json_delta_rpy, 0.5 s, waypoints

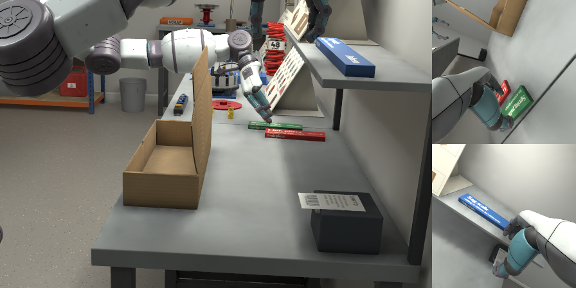R 894 -203 1113, -1 0 -100, 100 4 -1, 80, tips 22 8 153, 29 108 155, 6 108 154. L 906 450 786, 56 -5 -83, 7 100 -1, 40, tips 22 -16 153, 22 -99 155, 8 -54 93. Base. Camera 814 -1326 1221, -4 96 -29, 100 5 4

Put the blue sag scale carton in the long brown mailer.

{"right": {"position": {"x": 108.2, "y": 16.0, "z": -2.4}, "rotation": {"roll": 0.1, "pitch": -0.3, "yaw": -2.3}, "grip": 0.57, "thumb": {"thumb_x": 0.0, "thumb_y": 6.6, "thumb_z": 0.0}, "index": {"index_x": 0.0, "index_y": -6.6, "index_z": 0.0}, "middle": {"middle_x": 0.1, "middle_y": -6.3, "middle_z": 0.0}}, "left": {"position": {"x": 4.7, "y": 2.1, "z": -4.1}, "rotation": {"roll": 0.6, "pitch": -0.7, "yaw": 0.1}, "thumb": {"thumb_x": -0.1, "thumb_y": 0.4, "thumb_z": 0.0}, "index": {"index_x": 0.0, "index_y": 0.5, "index_z": 0.0}, "middle": {"middle_x": -0.1, "middle_y": 0.6, "middle_z": -0.3}}}
